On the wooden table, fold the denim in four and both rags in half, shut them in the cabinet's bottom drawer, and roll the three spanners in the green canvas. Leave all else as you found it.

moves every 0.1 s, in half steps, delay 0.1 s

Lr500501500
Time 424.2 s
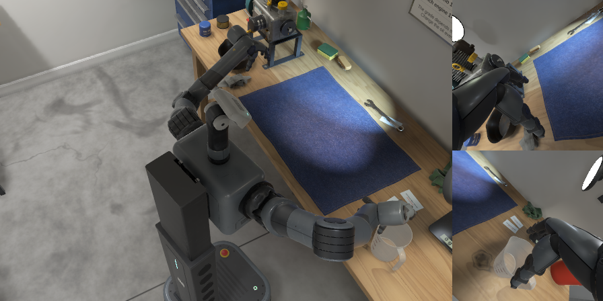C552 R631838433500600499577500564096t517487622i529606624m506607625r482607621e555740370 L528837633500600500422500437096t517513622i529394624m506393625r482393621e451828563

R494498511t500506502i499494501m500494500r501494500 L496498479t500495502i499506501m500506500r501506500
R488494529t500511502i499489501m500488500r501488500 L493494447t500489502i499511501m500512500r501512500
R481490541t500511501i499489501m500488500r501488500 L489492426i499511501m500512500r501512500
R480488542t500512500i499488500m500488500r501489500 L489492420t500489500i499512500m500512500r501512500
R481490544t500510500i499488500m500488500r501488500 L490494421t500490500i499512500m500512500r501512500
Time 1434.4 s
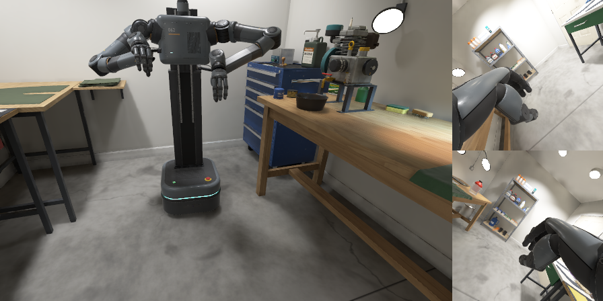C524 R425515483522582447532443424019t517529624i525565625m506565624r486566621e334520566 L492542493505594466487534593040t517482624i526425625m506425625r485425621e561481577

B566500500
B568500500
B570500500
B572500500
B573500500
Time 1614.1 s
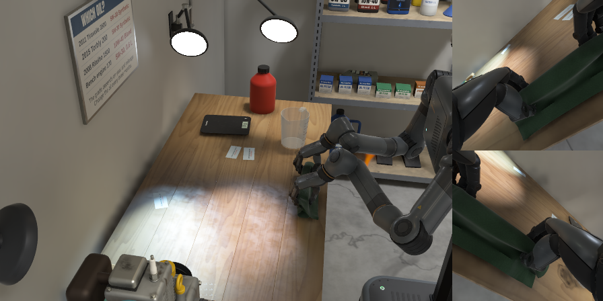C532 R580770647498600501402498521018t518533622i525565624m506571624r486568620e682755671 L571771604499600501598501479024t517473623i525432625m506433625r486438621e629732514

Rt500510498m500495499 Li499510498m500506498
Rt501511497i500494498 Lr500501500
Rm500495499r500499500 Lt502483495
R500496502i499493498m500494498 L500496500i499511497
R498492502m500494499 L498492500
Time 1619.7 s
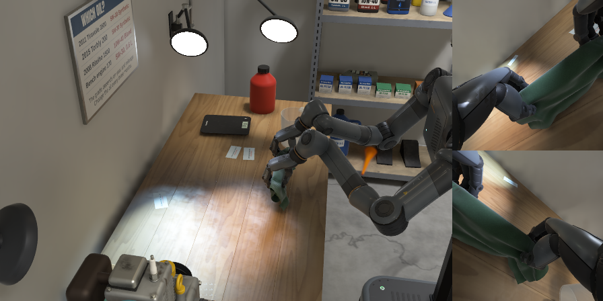C532 R556756652499600500402499521015t517535622i525564624m506567624r486559620e657746673 L547756610498600500598502479023t517473624i525434625m506434625r486439621e615724526

R484502502 L484500502500500498500
R486504502 L488504502
R488508502 L488508502
R490512502 L490512502
R492512502 L492512502
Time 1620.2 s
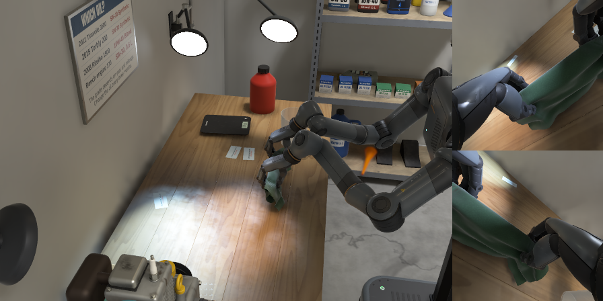C532 R551757653499600500402499521015t517535622i525564624m506567624r486559620e654744673 L542757611499600500598501479022t517473624i525434625m506434625r486439621e614723528

R500510500500500502500 L500510500500500504500
R510508498500500504500 L510508498
R514508498500500506500 L514508496500500504500
R516508498502500506500 L514508498500500506500
R518506498502500504500 L516508496
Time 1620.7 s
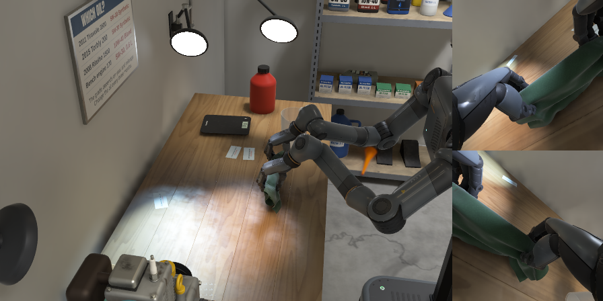C532 R551761653496600500402496521014t517535622i525564624m506567624r486559620e657746673 L542761611496600501598504479022t517473624i525434625m506434625r486439621e615725527

R518502496500500504500 L520504496502500504500
R520502496500500504500 L522502496502500504500
R522502496502500504500 L522502496500500504500
R522502496502500506500 L520502496500500504500
R522502498 L520502496500500504500
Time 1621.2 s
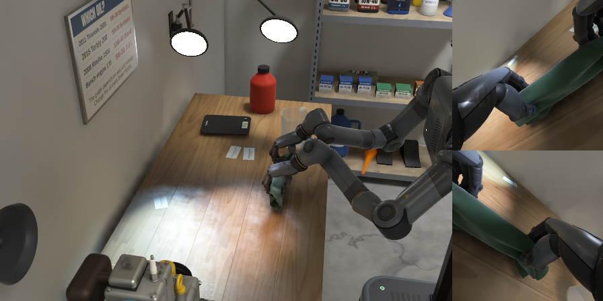C532 R556762652492600501403492521014t517535622i525564624m506567624r486559620e663749673 L547762610492600501597508479022t517473624i525434625m506434625r486439621e618727524

R520502498500500504500 L522502496500500506500
R520502496500500504500 L522504494
R522502496502500506500 L520502494502500504500
R522502496502500506500 L520500494502500504500
R522502498502500504500 L522502496500500504500
